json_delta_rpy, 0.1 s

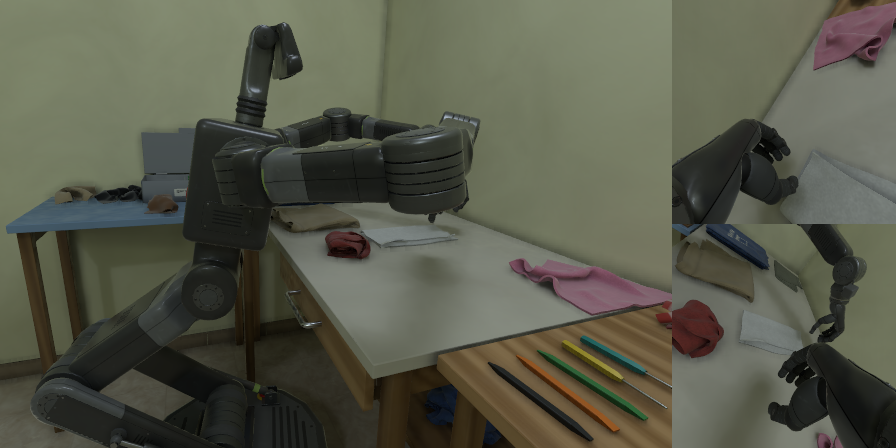R 474 -86 939, 2 7 -100, 25 96 8, 37, tips 15 21 124, 21 73 125, 4 73 125, -13 74 122, -28 75 109. L 646 167 896, -8 1 -100, -95 32 8, 30, tips 15 -24 125, 21 -69 125, 4 -69 125, -13 -70 121, -28 -72 109. Base. Camera 105 -900 1139, 17 95 -26, 99 -17 4

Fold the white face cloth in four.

{"right": {"position": {"x": 2.5, "y": -6.6, "z": 0.8}, "rotation": {"roll": 0.5, "pitch": -0.1, "yaw": -0.7}}, "left": {"position": {"x": 1.2, "y": 1.5, "z": -3.7}, "rotation": {"roll": 0.1, "pitch": 0.5, "yaw": 3.1}}}
